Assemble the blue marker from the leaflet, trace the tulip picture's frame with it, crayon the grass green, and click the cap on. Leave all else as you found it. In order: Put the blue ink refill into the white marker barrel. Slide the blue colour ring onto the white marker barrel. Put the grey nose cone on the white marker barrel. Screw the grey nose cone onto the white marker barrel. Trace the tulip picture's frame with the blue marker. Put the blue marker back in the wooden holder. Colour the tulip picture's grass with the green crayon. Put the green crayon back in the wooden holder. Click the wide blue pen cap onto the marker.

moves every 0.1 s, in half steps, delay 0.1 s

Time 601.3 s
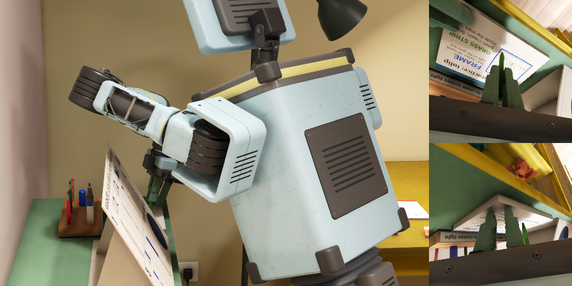C516 R463682715469575441589501454013e554636769 L461670697477597488546500411007e433584648

L498512499
hold
hold
L500506494
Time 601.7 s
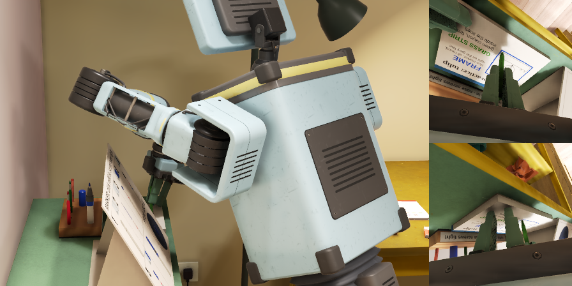C516 R463682715469575441589501454013e554636769 L461671697476596488546501411007e433584649

L500506483
L503506471e491494485
L503506465e492492482
L505506461e490494481
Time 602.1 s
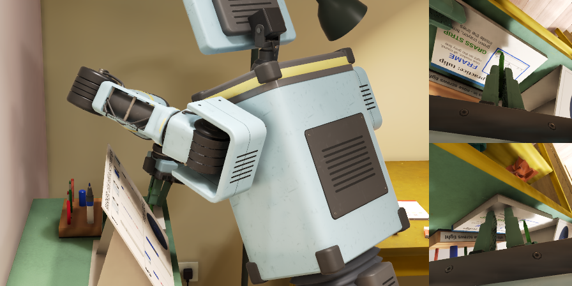C516 R463682715469575441589501454013e554636769 L462671694476597489546501411007e432583646

L504506458e490496481
L503506460e490496481
L503506465
L503506471
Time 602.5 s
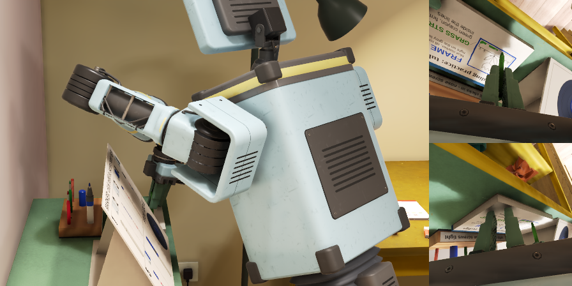C516 R463682715469575441589501454013e554636769 L463671686476597489546501411007e430581642

L500506478
L498506488
L495506496
L494506504
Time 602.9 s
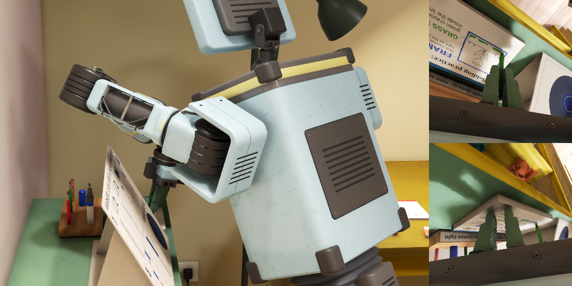C516 R463682715469575441589501454013e554636769 L463671683477597489546501411007e429581640

L492506514
L491506527
L491506537
L492506542
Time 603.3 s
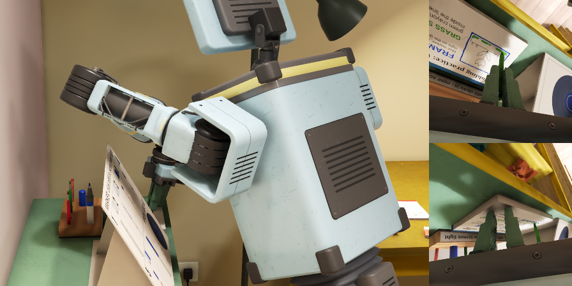C516 R463682715469575442589501454013e554636769 L462671686477596487546499411007e430582643

L492506542
L492506540
L491506537
L494506532
